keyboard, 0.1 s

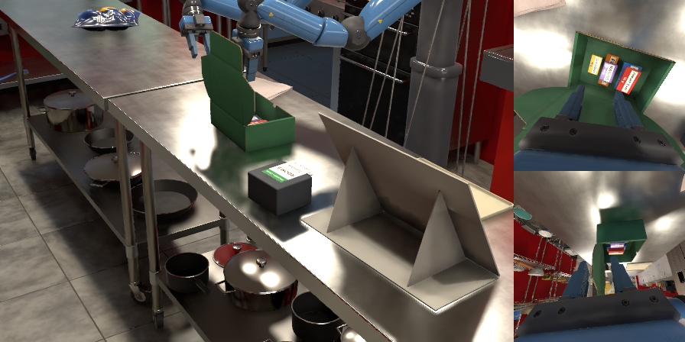R -175 635 2120, 23 71 -67, 89 12 44, 41. L -37 641 1944, -9 98 16, 53 18 -83, 53. Base. Camera 1801, 0 44 90, 100 0 0

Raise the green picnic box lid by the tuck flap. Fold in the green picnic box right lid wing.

R> a1 s3 i1 x1 L> a7 r32 s6 i8 q6 j4 x3
